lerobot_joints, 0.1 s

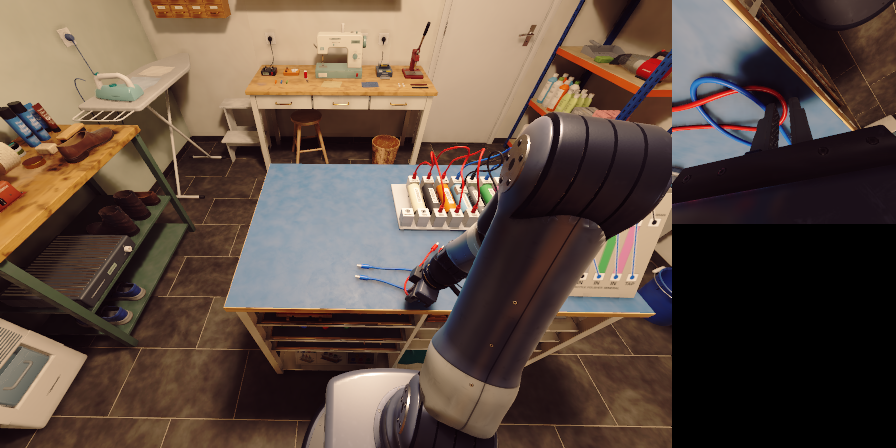R joints 20 32 120 31 30 -111, 368 -51 22, 12 23 -97, -89 45 -1, 15. Torso joints 517. Base. Camera 20 154 692, 68 1 -74, 2 -100 0
{"j1.pos": 20.0, "j2.pos": 31.6, "j3.pos": 120.2, "j4.pos": 30.9, "j5.pos": 29.6, "j6.pos": -110.5, "grip.pos": 14, "t1.pos": 517.0, "forward.pos": 0.0, "left.pos": 0.0, "turn_left.pos": 0.0}

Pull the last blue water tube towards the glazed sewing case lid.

{"j1.pos": 19.9, "j2.pos": 32.3, "j3.pos": 120.1, "j4.pos": 31.5, "j5.pos": 29.0, "j6.pos": -111.1, "grip.pos": 14, "t1.pos": 517.0, "forward.pos": 0.0, "left.pos": -0.1, "turn_left.pos": 0.0}
